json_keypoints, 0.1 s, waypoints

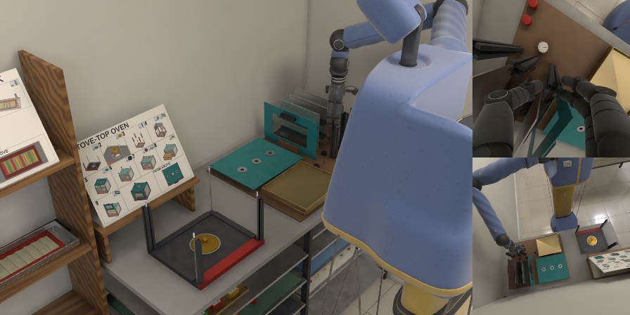R 672 -643 199, 0 0 -100, -41 91 0, 32, tips 0 -28 176, 15 27 178, -15 27 178. Base. Camera -582 1253 1440, 59 -60 -54, -72 -69 -2
{"arm": {"points": [672.1, -642.6, 319.2, 682.4, -666.5, 199.2, 661.2, -619.0, 199.2], "thumb": [0.0, -27.8, 176.5], "index": [15.2, 26.7, 178.1], "middle": [-15.2, 26.8, 177.6]}, "base": [0.0, 0.0, 0.000]}

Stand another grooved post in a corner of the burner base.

{"arm": {"points": [673.2, -643.7, 319.1, 681.9, -665.3, 198.9, 661.9, -620.4, 199.4], "thumb": [0.0, -23.9, 176.5], "index": [15.2, 22.6, 178.1], "middle": [-15.2, 23.3, 177.6]}, "base": [0.0, 0.1, 0.000]}
